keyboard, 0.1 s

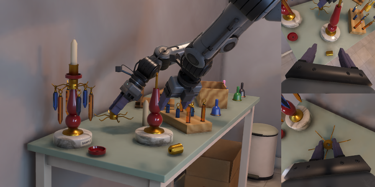R -81 438 1677, -60 78 -15, -25 0 97, 30. L 119 341 1403, -25 75 61, 93 0 38, 72. Base. Camera 518, 1 22 98, 100 -4 0

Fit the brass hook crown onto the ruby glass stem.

R> d11 r19 q2 x5
